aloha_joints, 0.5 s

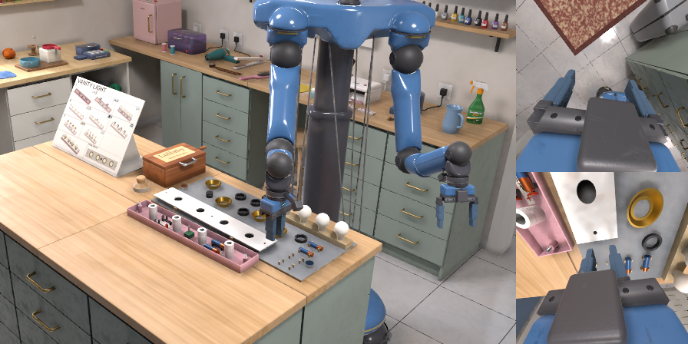R joints 7 37 77 0 -113 128, 632 -281 68, 1 0 -100, -71 70 -1, 28. L joints 11 16 109 0 -110 -11, 546 303 59, 25 5 -97, 1 -100 -5, 94. Torso joints 681. Base. Camera 2180 -465 999, -90 7 -43, 6 100 4
[0.186, 0.274, 1.900, -0.002, -1.912, -0.187, 1.00, 0.117, 0.647, 1.340, -0.004, -1.976, 2.232, 0.29, 0.681, 0.000, 0.000, 0.000]

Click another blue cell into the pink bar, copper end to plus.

[0.185, 0.274, 1.901, -0.002, -1.912, -0.186, 1.00, -0.040, 0.670, 1.235, -0.001, -1.906, 2.407, 0.29, 0.680, 0.000, 0.000, 0.000]
